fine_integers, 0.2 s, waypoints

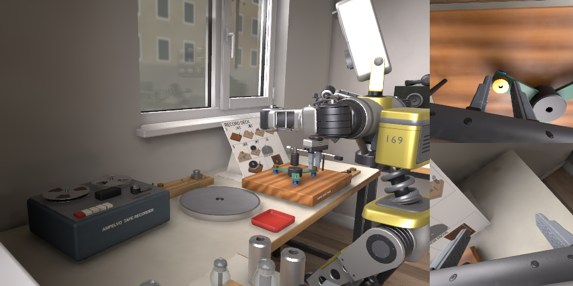R 549 -404 952, 54 -14 -83, -24 -97 0, 110. L 332 -141 814, 0 0 -100, 10 99 0, 32. Base. Camera -435 1052 1172, 76 -62 -19, -63 -77 1
54870,-40413,95168,29163,-3593,8922,11000,33230,-14119,81449,-1635,-31356,-5,3241,0,0,0

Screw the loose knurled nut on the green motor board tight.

54862,-40425,95148,29137,-3570,8862,11000,33235,-14128,81538,12540,-28784,8,3241,-17,0,1
